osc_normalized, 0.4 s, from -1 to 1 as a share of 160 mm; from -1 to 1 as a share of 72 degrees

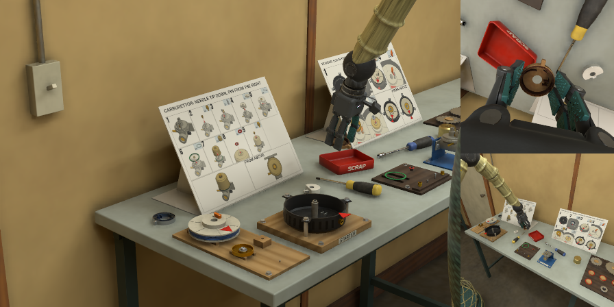R 745 -476 123, 27 -10 -96, 1 99 -10, 54. Camera -315 1297 809, 60 -73 -34, -77 -63 -1

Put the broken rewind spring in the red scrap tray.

[0.175, -0.475, -0.111, 0.113, 0.156, -0.278, 0.20]
